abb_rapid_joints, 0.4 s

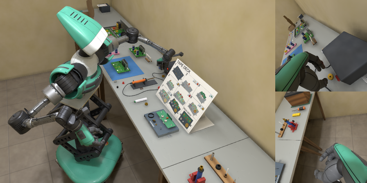R joints 139 128 -101 128 94 -84 80, 362 -421 201, 31 73 -61, 54 -66 -52, 15, tips 15 26 124, 15 68 125, 7 44 74, -10 41 66, -22 39 59. L joints 106 70 -103 93 71 -114 147, 449 487 69, 0 2 -100, 61 -80 -2, 26, tips 15 -26 124, 24 -67 126, 7 -67 125, -10 -40 66, -22 -40 60. Torso joints 193. Base. Camera 782 -1163 1096, -25 76 -60, 95 32 2
T_ROB_R: MoveAbsJ [138.8,127.7,-100.9,127.8,94.0,-83.5,79.8], vmax, fine, tool0;
T_ROB_R: g_MoveTo 15.1;
T_ROB_R: Set_thumb [15.5,25.8,124.1];
T_ROB_R: Set_index [15.2,68.1,125.2];
T_ROB_R: Set_middle [6.7,43.6,74.2];
T_ROB_R: Set_ring [-9.8,40.5,65.6];
T_ROB_R: Set_little [-21.8,39.1,59.1];
T_ROB_L: MoveAbsJ [105.8,70.5,-103.3,92.9,70.9,-113.6,146.8], vmax, fine, tool0;
T_ROB_L: g_MoveTo 26.3;
T_ROB_L: Set_thumb [14.6,-25.9,124.4];
T_ROB_L: Set_index [24.0,-66.9,125.6];
T_ROB_L: Set_middle [6.7,-67.4,125.4];
T_ROB_L: Set_ring [-9.7,-40.0,65.9];
T_ROB_L: Set_little [-21.6,-39.5,59.6];
Set_torso [193.3];
Set_base [0.0,0.0,0.0];

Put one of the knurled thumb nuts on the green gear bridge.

T_ROB_R: g_MoveTo 15.5;
T_ROB_R: Set_thumb [15.6,25.7,124.2];
T_ROB_R: Set_index [15.2,67.9,125.1];
T_ROB_R: Set_middle [6.7,43.7,74.5];
T_ROB_R: Set_ring [-9.9,40.7,65.3];
T_ROB_R: Set_little [-21.6,39.1,59.2];
T_ROB_L: MoveAbsJ [102.9,69.4,-103.9,91.7,70.5,-110.4,148.0], vmax, fine, tool0;
T_ROB_L: g_MoveTo 26.2;
T_ROB_L: Set_ring [-9.7,-39.9,65.8];
T_ROB_L: Set_little [-21.3,-39.6,58.9];
Set_base [0.1,0.0,0.0];
